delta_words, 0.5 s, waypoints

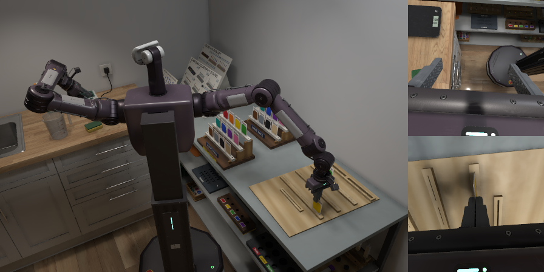R 439 1074 1045, 0 100 0, -92 0 -40, 0. L -633 802 1553, 58 77 27, 42 0 -91, 110. Base. Camera 1162, -3 57 82, 100 5 0

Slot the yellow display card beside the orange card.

R right 8 up 36 away 38 tipaway 0 L right 0 tipaway 0 B500500500
